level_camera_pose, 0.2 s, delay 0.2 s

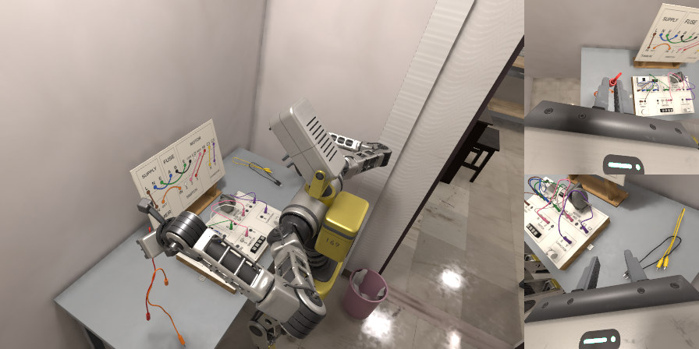R 234 943 1258, -70 66 -27, -36 0 93, 45. L -193 656 508, -50 74 45, 67 0 74, 11. Base. Camera 1960, 8 63 77, 99 -12 0
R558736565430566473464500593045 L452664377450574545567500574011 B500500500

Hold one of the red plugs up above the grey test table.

R543736548432568471460499592045 L454665381450574545567500574000
